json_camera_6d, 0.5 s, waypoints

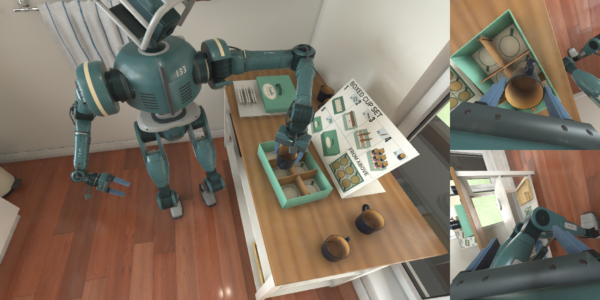R -502 196 1132, 86 39 33, -50 55 67, 110. L 236 20 862, 0 62 78, -87 -39 31, 74. Base. Camera 1616, 0 -62 -78
{"right": {"position": [-0.502, 0.196, 1.132], "rotation": [-0.076, 0.741, -0.667, -0.502, 0.550, 0.668], "gripper": 0.110}, "left": {"position": [0.236, 0.020, 0.862], "rotation": [-0.498, 0.679, -0.539, -0.867, -0.390, 0.309], "gripper": 0.074}, "base": [0.000, 0.000, 0.000]}

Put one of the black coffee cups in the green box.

{"right": {"position": [-0.502, 0.196, 1.133], "rotation": [-0.076, 0.741, -0.667, -0.502, 0.550, 0.668], "gripper": 0.110}, "left": {"position": [0.234, 0.042, 0.886], "rotation": [-0.498, 0.674, -0.546, -0.867, -0.390, 0.310], "gripper": 0.060}, "base": [0.000, 0.000, 0.001]}
